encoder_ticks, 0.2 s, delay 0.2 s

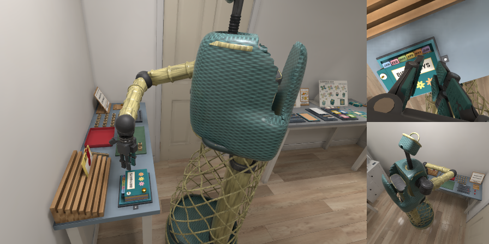R joints 72 -3 78 107 -111 -85 -63, 414 295 921, 0 0 -100, -10 -100 0, 26. Torso joints 825. Base. Camera -16 912 1596, 23 -84 -50, -95 -30 8
2863,2019,2941,3260,789,1078,1336,26,825,0,0,2048

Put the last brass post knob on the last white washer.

2892,2158,2944,3310,800,1103,1262,26,825,0,0,2048
